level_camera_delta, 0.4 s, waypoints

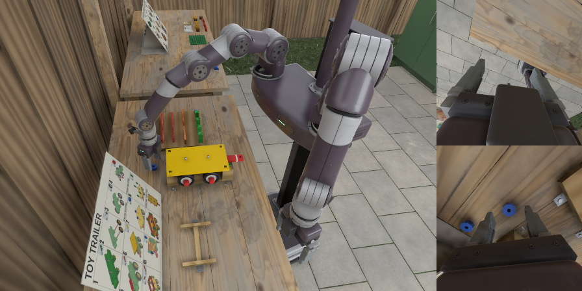R -252 888 825, 1 100 0, 40 -1 92, 59. L 219 710 378, 0 100 0, -41 0 91, 94. Base. Camera 1693, 2 69 72, 100 -3 0

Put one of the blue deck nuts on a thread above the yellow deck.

R500530500500502501500 L500500500500500500501 B500500500
